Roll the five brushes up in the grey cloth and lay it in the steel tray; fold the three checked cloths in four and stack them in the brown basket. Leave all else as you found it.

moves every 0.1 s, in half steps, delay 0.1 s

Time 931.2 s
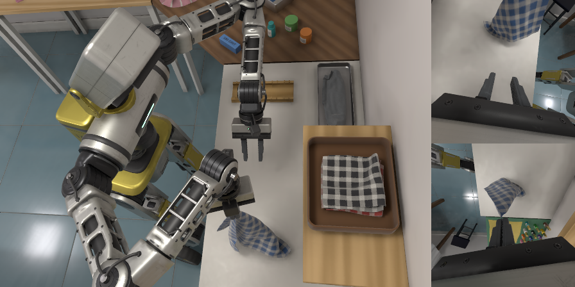C561 R475731317502599484598500518002e428682270 L484771372495583445400500509034e490713473

R510448506500522487500
R509456504499518489500
R506464503498514492500
R505476502499510494500
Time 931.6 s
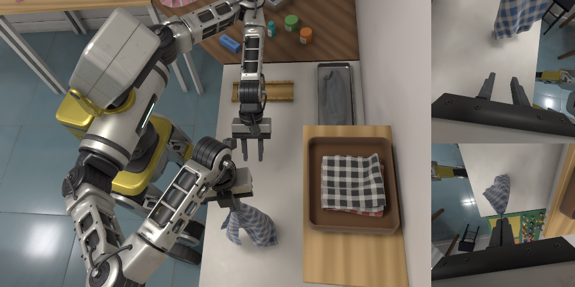C561 R477721318509598483600492503002e427677272 L484771372495583445400500509034e490713473

R503484501500506496500
hold
hold
hold
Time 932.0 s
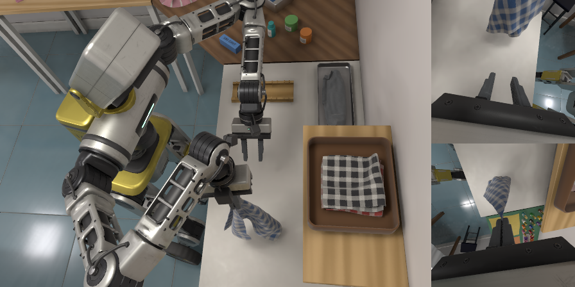C561 R477718319511598482599489500002e427675273 L484771372495583445400500509034e490713473

hold
hold
hold
hold
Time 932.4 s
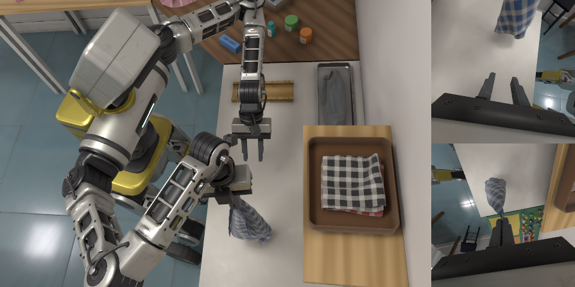C561 R477718319510598482599489500002e427675273 L484771372495583445400500509034e490713473

hold
hold
hold
hold
